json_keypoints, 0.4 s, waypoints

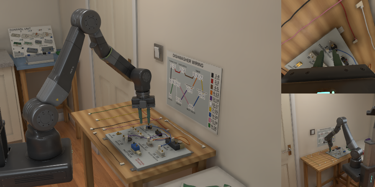R 533 116 59, 4 -10 -99, 96 -26 7, 26. Base. Camera 215 -1306 723, 19 92 -34, 98 -21 -1
{"arm": {"points": [527.5, 127.3, 178.5, 510.5, 121.6, 57.6, 554.6, 109.6, 60.7]}, "base": [0.0, 0.0, 0.000]}

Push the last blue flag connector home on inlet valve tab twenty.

{"arm": {"points": [526.6, 124.5, 167.7, 510.5, 118.3, 46.8, 554.7, 106.6, 50.2]}, "base": [0.0, -0.1, 0.000]}
